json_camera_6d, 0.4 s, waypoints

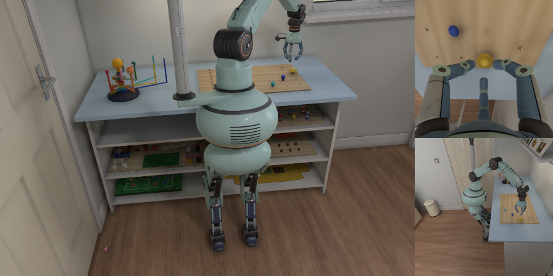R 467 -445 1848, 3 84 54, 41 -50 76, 38, tips 0 -27 146, 23 14 146, -23 13 146. Base. Camera 1536, -5 -84 -54
{"arm": {"position": [0.467, -0.445, 1.848], "rotation": [-0.910, -0.196, 0.364, 0.412, -0.502, 0.760], "gripper": 0.038, "thumb": [0.000, -0.027, 0.146], "index": [0.023, 0.014, 0.146], "middle": [-0.023, 0.013, 0.146]}, "base": [0.000, 0.000, 0.000]}

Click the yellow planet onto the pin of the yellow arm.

{"arm": {"position": [0.484, -0.438, 1.860], "rotation": [-0.912, -0.189, 0.365, 0.409, -0.511, 0.756], "gripper": 0.038, "thumb": [0.000, -0.027, 0.146], "index": [0.023, 0.014, 0.146], "middle": [-0.023, 0.014, 0.146]}, "base": [0.000, 0.000, 0.000]}
